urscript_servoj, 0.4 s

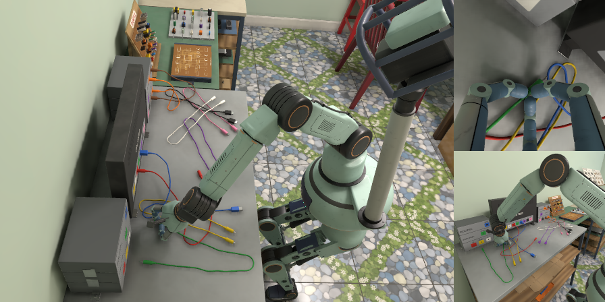R joints -31 38 90 124 -42 -17, 560 218 7, 45 -28 -85, -7 -96 28, 8, tips 0 -11 133, 10 6 133, -11 7 133. Torso joints 171. Base. Camera 481 932 1123, -9 -68 -73, -100 4 9
servoj([-0.5450, 0.6546, 1.5622, 2.1630, -0.7315, -0.2967])
rq_move(241)
set_thumb([0.000, -0.011, 0.133])
set_index([0.010, 0.006, 0.133])
set_middle([-0.011, 0.007, 0.133])
set_torso([0.171])
set_base([0.000, 0.000, 0.0000])

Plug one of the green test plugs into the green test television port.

servoj([-0.5445, 0.6571, 1.5634, 2.1575, -0.7269, -0.2891])
rq_move(253)
set_thumb([0.000, -0.008, 0.131])
set_index([0.005, 0.003, 0.131])
set_middle([-0.006, 0.004, 0.131])
set_base([0.000, 0.000, 0.0001])
